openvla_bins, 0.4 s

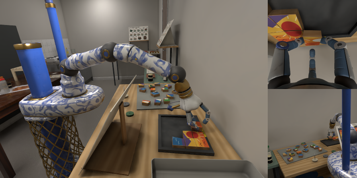R 298 155 643, 47 86 21, 65 -50 58, 41, tips 0 -32 146, 27 16 147, -19 11 144. Base. Camera 448, -6 -93 -35

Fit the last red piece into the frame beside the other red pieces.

129 135 131 111 130 126 46 128 128 128 128 128 128 128 128 128 128 128 128
